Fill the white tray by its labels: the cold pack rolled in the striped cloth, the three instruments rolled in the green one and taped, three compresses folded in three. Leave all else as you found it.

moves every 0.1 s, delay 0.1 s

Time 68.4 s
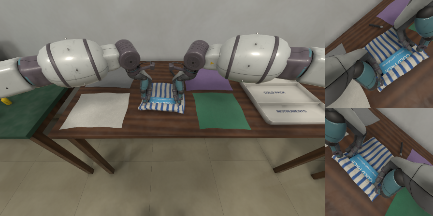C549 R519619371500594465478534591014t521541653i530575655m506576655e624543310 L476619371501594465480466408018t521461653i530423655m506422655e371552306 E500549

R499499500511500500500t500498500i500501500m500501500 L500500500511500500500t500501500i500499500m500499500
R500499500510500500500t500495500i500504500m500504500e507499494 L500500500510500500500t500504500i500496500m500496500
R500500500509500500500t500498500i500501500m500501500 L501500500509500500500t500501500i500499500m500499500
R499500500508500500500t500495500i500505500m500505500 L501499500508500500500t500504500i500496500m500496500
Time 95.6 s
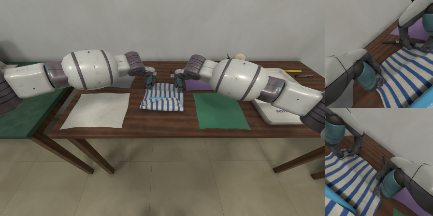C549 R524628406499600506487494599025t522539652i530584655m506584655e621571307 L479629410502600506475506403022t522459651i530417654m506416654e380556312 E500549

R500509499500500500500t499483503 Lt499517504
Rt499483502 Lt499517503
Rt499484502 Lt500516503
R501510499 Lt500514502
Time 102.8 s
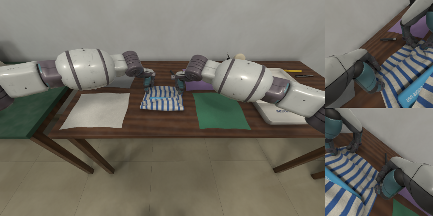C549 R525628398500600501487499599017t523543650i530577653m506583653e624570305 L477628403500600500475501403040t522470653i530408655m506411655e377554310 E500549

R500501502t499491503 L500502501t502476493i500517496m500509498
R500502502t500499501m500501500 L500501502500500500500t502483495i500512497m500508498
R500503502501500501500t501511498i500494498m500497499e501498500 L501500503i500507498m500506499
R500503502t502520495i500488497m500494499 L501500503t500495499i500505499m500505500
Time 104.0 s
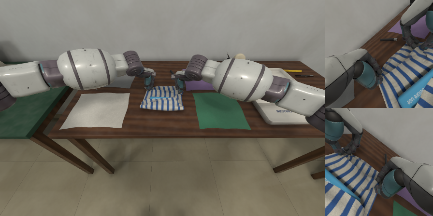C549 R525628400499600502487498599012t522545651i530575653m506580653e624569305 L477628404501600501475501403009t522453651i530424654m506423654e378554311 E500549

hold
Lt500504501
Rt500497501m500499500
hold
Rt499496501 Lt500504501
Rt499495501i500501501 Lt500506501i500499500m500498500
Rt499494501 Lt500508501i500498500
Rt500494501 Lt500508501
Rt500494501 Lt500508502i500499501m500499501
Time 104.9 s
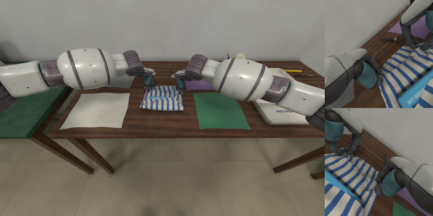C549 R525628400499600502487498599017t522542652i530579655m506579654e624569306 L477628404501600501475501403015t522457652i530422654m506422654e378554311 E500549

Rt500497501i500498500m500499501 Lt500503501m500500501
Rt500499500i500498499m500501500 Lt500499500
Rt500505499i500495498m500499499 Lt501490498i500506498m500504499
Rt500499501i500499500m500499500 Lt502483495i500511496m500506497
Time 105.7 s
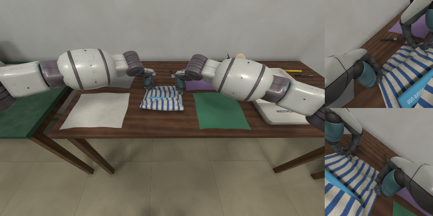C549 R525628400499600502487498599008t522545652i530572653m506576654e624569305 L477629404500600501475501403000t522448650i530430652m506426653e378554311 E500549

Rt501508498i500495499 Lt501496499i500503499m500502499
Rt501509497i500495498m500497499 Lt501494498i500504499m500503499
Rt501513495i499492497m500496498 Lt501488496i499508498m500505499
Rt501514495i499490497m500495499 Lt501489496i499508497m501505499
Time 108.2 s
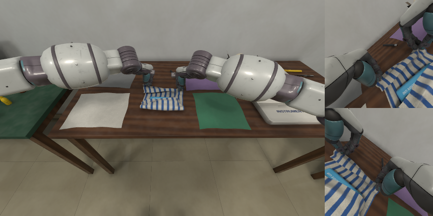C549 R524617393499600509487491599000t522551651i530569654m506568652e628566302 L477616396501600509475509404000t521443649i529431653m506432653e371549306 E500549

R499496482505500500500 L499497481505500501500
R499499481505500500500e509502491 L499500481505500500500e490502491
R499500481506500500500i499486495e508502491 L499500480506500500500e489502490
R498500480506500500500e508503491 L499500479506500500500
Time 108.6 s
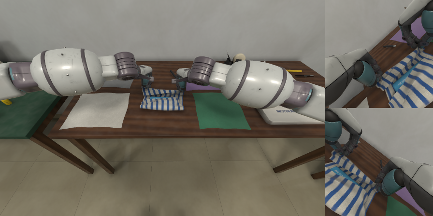C549 R524615386499599517487483598000t522551651i530570654m506568652e632567299 L476614389500599517475516404000t521443649i529431653m506432653e366550302 E500549

R498500480506500500500 L499501478506500500500
R499501480506500500500t502517494m501496499 L499501478506500500500
R499502481506500500500 L499501479506500500500
R499503481506500500500t502518493 L499503480505500500500
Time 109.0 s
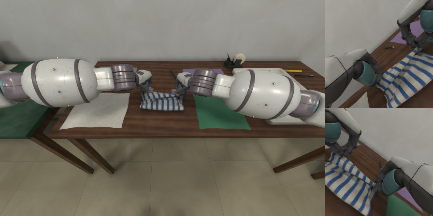C549 R524614379499597525487475596000t522550651i529569654m506568652e635569295 L476614381500597525475524406000t521443649i529431653m506432653e362553298 E500549

R499505480505500500500i500485494 L499506480505500500500e494507492
R499506481505500500500 L499508482505500500500
R499507483504500500500e504506493 L498508484505500501500
R499506487503500500500e502504495 L499508487503500501500
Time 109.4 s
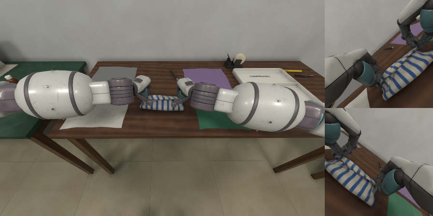C549 R523616370499594534487466593000t522551652i530569654m507568653e638573290 L476616373500594533476533409000t521443649i529431653m506432653e359557294 E500549

R499505491502500500500e501503497 L500505491502500500500
L500503496501500500500
R500502498 L499502499
hold
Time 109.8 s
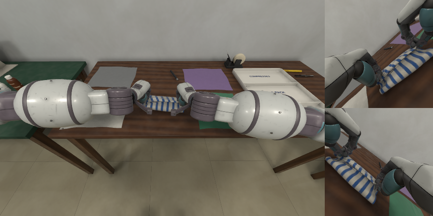C549 R523618367499593537487463592000t522551652i530569654m507568653e639574289 L475618369500593537475536410000t521443649i529431653m506432653e358559292 E500549

hold
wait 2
R500500499501500500500 L500500498501500500500
R500500497502500500500 L500500495502500500500
R500500495503500500500 L499500492503500500500
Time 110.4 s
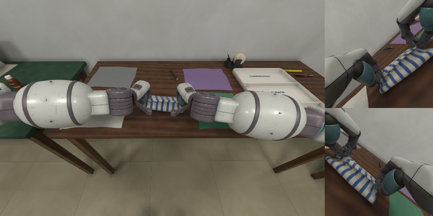C549 R523618366499593538487463592000t522551652i530569654m507568653e639574289 L475618368500593537475536410000t521443649i529431653m506432653e358559292 E500549

R500500494504500500500 L499500490504500500500
R500501493505500500500 L499502488504500500500
R499502492505500500500 L499503488505500500500
R499503492505500500500 L499503488505500500500e498506495
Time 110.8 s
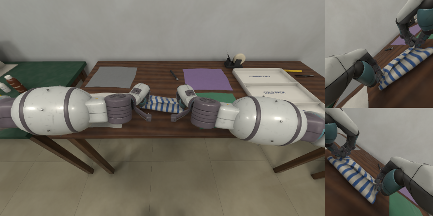C549 R523618364499590543487457589000t522551651i530569654m507568653e639576287 L475618364500590543475541412000t521443649i529431653m506432653e357562290 E500549

R500503492506500500500 L499504488506500500500e498506495
R500503492506500500500 L500504488506500500500
R499503493505500500500 L499504489505500500500
R499503495504500500500 L499503492504500500500
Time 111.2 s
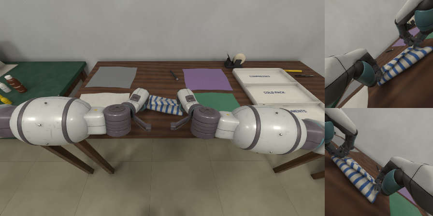C549 R523619361499587550487451586000t522551651i530569654m507568653e640579284 L475619360500587549475548416000t521443649i529431653m506432653e355565287 E500549

R499503496 L499503495
R500501498501500500500 L500502497
hold
hold
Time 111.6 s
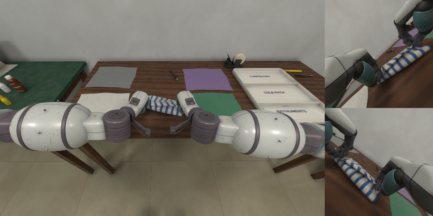C549 R522620360499585553487447584000t522551651i530569654m507568653e640581283 L474620358500585552475551417000t521443649i529431653m506432653e355567286 E500549

hold
R500499501499500500500t502515494i499487495m500497499
R500498502497501500500t501507498i500493498m499500500
R500497502495501500500t500494501i500503500m499506501
R500497502493501500500t500493502m500505502e499490508
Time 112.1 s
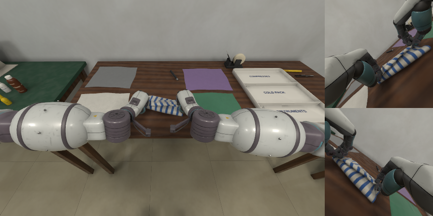C549 R523619360499586552487449585000t522551652i530569654m506568653e640581284 L475620358500585552475551417000t521443649i529431653m506432653e355567286 E500549

R500497502491501500500t499488502i500507501m500508502
R500496503490501500500t499494501i500503501m500502501 L500500500501500500500
R500495504490501501500t500495500i500505500m500504500
R500493505490501501500t501500500i500500499m500500499
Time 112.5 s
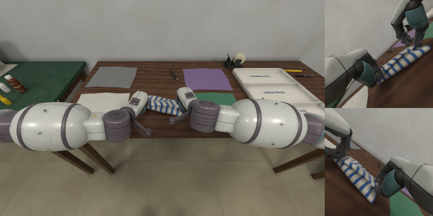C549 R523618361500592540489461591014t521541653i530575655m506575655e639577287 L475620358500585553475551418000t521443649i529431653m506432653e355567286 E500549

R500492505490502500500t500497500i500504500m500503500
R500491506491502500500t500499500i500501500m500501500
R500491507491502500500t500495500i500505500m500505500
R500492508490501500500t500499500i500501500m500501500e495487511
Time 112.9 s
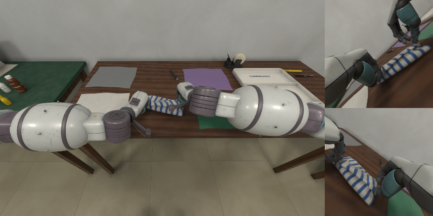C549 R523615362500596527491473596018t521539653i530577654m506577655e637573291 L475620358500585553475551418000t521443649i529431653m506432653e355567286 E500549

R500493508490502500500t500496500i500504500m500504500e496487511
R500495508490502501500t500499500i500501500m500501500
R500497508491502501500t500495500i500505500m500505500
R500498509491502501500t500499500i500501500m500501500
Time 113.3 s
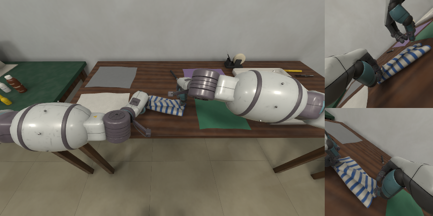C549 R523613365499599515494485599024t521536653i530580654m506581654e635569295 L475620358500585553475551418000t521443649i529431653m506432653e355567286 E500549

R499498509491502501500t500496500i500504500m500504500
R499498511491503502500t500499500i500501500m500501500
R498499511491503502500t500495500i500504500m500504500
R498499511490502501500t500499500i500501500m500501500
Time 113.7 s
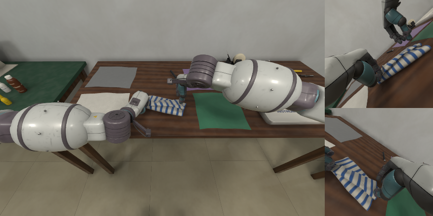C549 R522612369497600500498500600031t521533653i530584654m506584655e632567298 L475620358500585553475551418000t521443649i529431653m506432653e355567286 E500549

R498499511490502501500t500496500i500504500m500504500
R498499511491502502500t500499500i500501500m500501500
R498499510491503502500t500497500i500503500m500503500
R498499509491503501500i500501500m500501500
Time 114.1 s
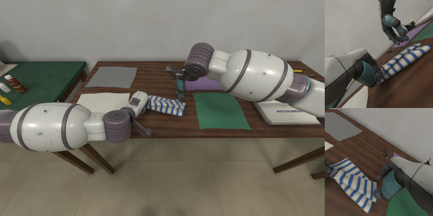C549 R521612372495599488500512599037t521530653i530587654m506587655e628567302 L475620358500585553475551418000t521443649i529431653m506432653e355567286 E500549

R498500509491502501500t501498500i500502500m500502500e490495510
R498501508491502501500
R499502507491502501500
R499504505491502502500t500499500
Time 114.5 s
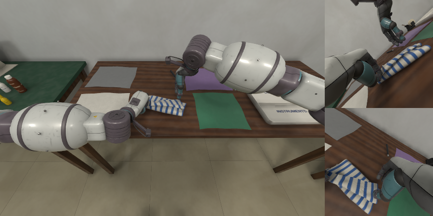C549 R520612375492596473504527596041t522528653i530589654m506589655e624565306 L475620358500585553475551418000t521443649i529431653m506432653e355567286 E500549

R499510504492501502500
R500515503492500502500
R500515502494500502500
R500511502496500502500
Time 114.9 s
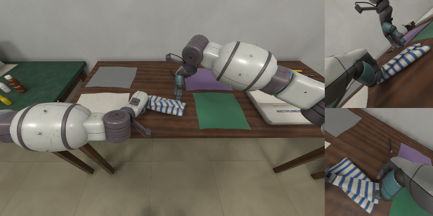C549 R520616376490592462504539592042t522527653i530589654m506589655e620567308 L475620358500585553475551418000t521443649i529431653m506432653e355567286 E500549

R500506500
R500502500
hold
hold
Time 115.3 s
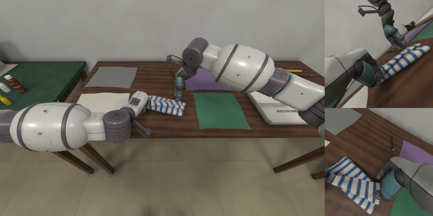C549 R520618376488591460503541591042t522527653i530589654m506589655e620569308 L475620358500585553475551418000t521443649i529431653m506432653e355567286 E500549

R500502500499500500500
R501504500
R501506499499500500500
R501506497498500500500
R501505496
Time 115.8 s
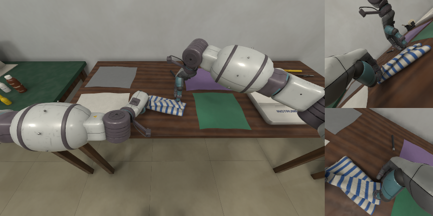C549 R520620376488590458503542591042t522527653i530589654m506589655e620569308 L475620358500585553475551418000t521443649i529431653m506432653e355567286 E500549

R501503495498500501500
R500501493
R499500491
R498499492
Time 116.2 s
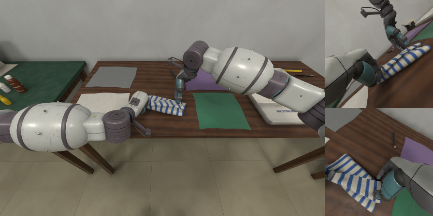C549 R520621374488589456503544590042t522527653i530589654m506589655e621570307 L475620358500585553475551418000t521443649i529431653m506432653e355567286 E500549

R498498495e502496500
R499494498
R500491499
R500490498
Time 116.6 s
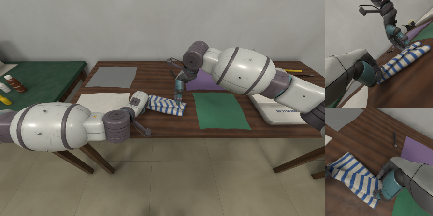C549 R520620371488589456503544590042t522527653i530589654m506589655e621569307 L475620358500585553475551418000t521443649i529431653m506432653e355567286 E500549

R499491497
R499492497
R499493496
R499494495
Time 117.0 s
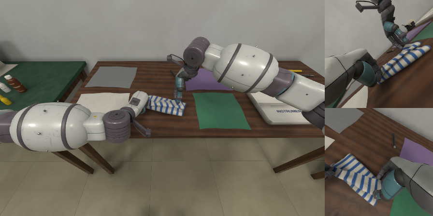C549 R519616370488589456503544590042t522527653i530589654m506589655e622568307 L475620358500585553475551418000t521443649i529431653m506432653e355567286 E500549

R498495494
R498496494
R498497493
R498498493
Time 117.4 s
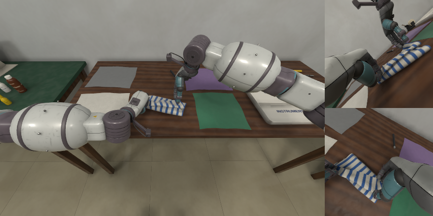C549 R519614368487589456503544590042t522527653i530589654m506589655e622567307 L475620358500585553475551418000t521443649i529431653m506432653e355567286 E500549

R498499493
R499500494
R500500495
hold
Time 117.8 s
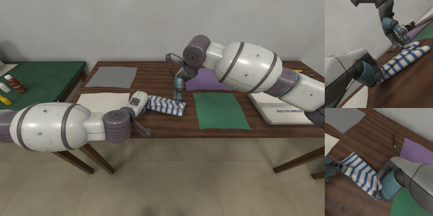C549 R518613365488589456503544590042t522527653i530589654m506589655e623567306 L475620358500585553475551418000t521443649i529431653m506432653e355567286 E500549

hold
hold
R500501500502500499500t500501500
R500501500503500499500t500505499i500497499m500498499
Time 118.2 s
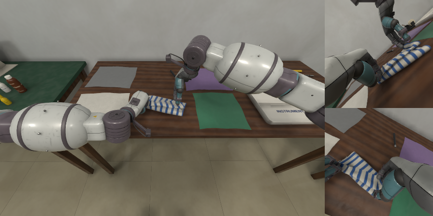C549 R518613365488589456503544590042t522527653i530589654m506589655e623567306 L475620358500585553475551418000t521443649i529431653m506432653e355567286 E500549

R501502500503500499500t500502500i500499500m500498500
R501502500503500499500t500504500i500496500m500495500
R501502500504500499500
R501501500504500499500t500504500i500496500m500495500
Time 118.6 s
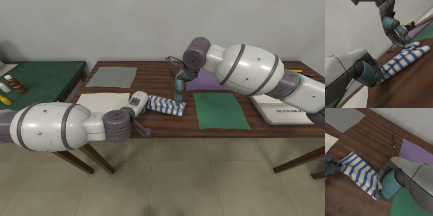C549 R518614365489591460503541591037t522530653i530587654m506587654e624567306 L475620358500585553475551418000t521443649i529431653m506432653e355567286 E500549

R501501500504500499500t500504500i500496500m500496500
R501501501503500499500i500496500m500495500
R501502501503500499500t500503500i500496500
R501502501504500499500t500503500i500496500m500496500
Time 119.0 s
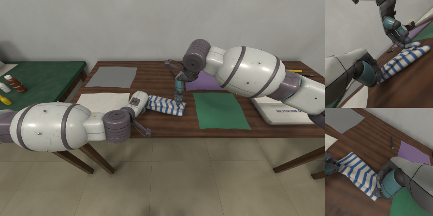C549 R519615365490593465504535594026t522535653i530581654m506580654e624568305 L475620358500585553475551418000t521443649i529431653m506432653e355567286 E500549

R501501500504500499500t499504500i500496500m500497500
R501501500503500499500t499504500i500496500m500496500
R501501501503500499500t500504500i500496500
R501502501504500499500i500499500e503497498
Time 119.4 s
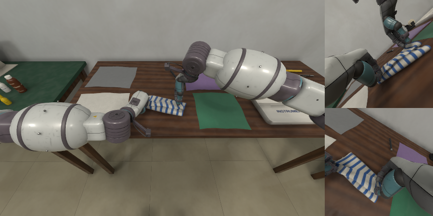C549 R519616366492595470504530595017t521539653i530577654m506576654e625568304 L475620358500585553475551418000t521443649i529431653m506432653e355567286 E500549

R501501501504500499500t501510497i500494498m500496498
R501501501503500499500t500502500i500498500m500497500
R501501500503500499500t500503501i500497501m500496501
R501501500504500499500m500497501
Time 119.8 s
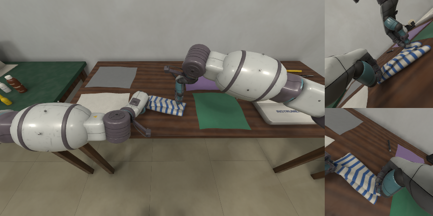C549 R520616367493597475505525597007t522545652i530573654m506572654e626567304 L475621358500585553475551418000t521443649i529431653m506432653e355567286 E500549

R500500500504500500500t500503500i500496500m500495500
R500500500503500500500t500505500i500494500m500494500
R500500500502500499500t500505500i500494500m500495500
Rt500504500i500494500m500495500
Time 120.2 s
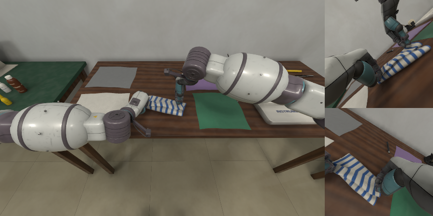C549 R520617367494598480505521598000t522547653i530568655m506566655e627568303 L475620358500585553475551418000t521443649i529431653m506432653e355567286 E500549

R499500500500500500500t500505500i500494500m500495500
Rt500505500i500494499
Rt500506500
Rt501512496i499491497m500496498
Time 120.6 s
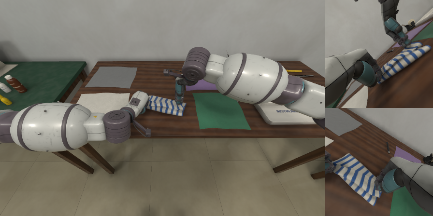C549 R520617367494598480505520598000t522550654i530565656m506562655e627568303 L475620358500585553475551418000t521443649i529431653m506432653e355567286 E500549

Rt502521492i499485494m501493496
Rt503527489i498481492m501492496
hold
Ri499481492
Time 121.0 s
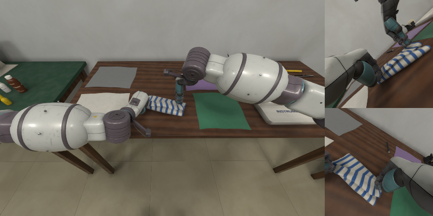C549 R520617367494598480505520598000t520552654i527564655m506559654e627568303 L475620358500585553475551418000t521443649i529431653m506432653e355567286 E500549

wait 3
R500499501t504522491i503482493m500496497
R500497501498501500500t503514495i503489496m500499499
R499495502497502501500t502501499i503500499m500506500
R498493503496503501500t501500500i501500500m500504501
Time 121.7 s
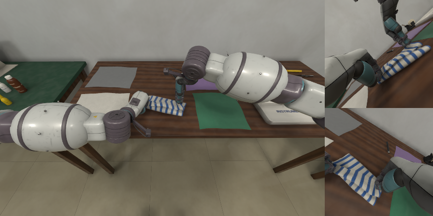C549 R520616367494597478506522597000t520552653i529564655m506559654e626568303 L475620358500585553475551418000t521443649i529431653m506432653e355567286 E500549

R498493504495503501500t501497500i501503500m500507501
R497494505495503501500t501499500i500500499m500503501
R496496504495503501500t501496500i500507501m500506500
R495497504495502501500t501499500i500500499m500501500
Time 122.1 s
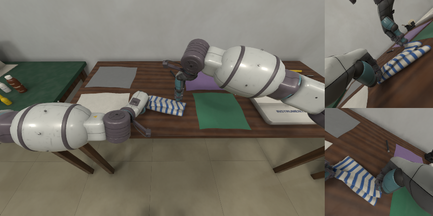C549 R519613368491596472510528595000t521550653i530567655m506566655e624567306 L475620358500585553475551418000t521443649i529431653m506432653e355567286 E500549

R492498505495501501500t500496500i500502499m500504500
R489498506494500501500t500499500i500499499m500501500
R487498506494500502500t500496500i500504500m500504500
R487499505494500502500t500498500i500502500m500501500
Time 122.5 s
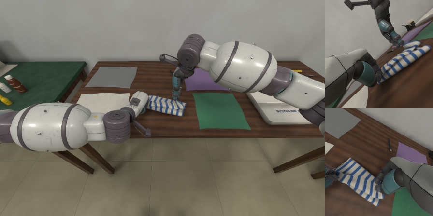C549 R515612370489593465510536593001t521547653i530569654m506569654e620567309 L475620358500585553475551418000t521443649i529431653m506432653e355567286 E500549

R489500504494500502500t500495500i500504500m500504500
R490500503495500502500t500499500i500501500m500501500e489498508
R493503502497500501500t500496500i500504500m500504500
R495507500t500494500i500506500m500507500
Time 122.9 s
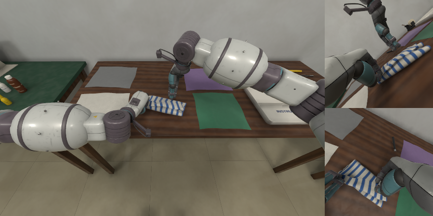C549 R510612371486590458509544589008t521544653i530572654m506572654e615567312 L475620358500585553475551418000t521443649i529431653m506432653e355567286 E500549

R497510498t500490500i500510500m500510500
R499509498t500489500i500511500m500511500
Rt500488500i500511500m500511500
R500502499i500508500
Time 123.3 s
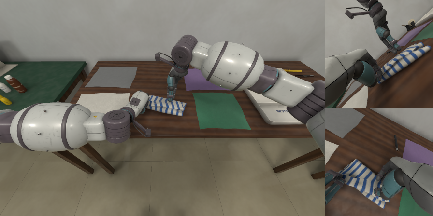C549 R509615371487589457509544589026t521535653i530581654m506582654e613568313 L475620358500585553475551418000t521443649i529431653m506432653e355567286 E500549

hold
hold
R499500499
R499500497
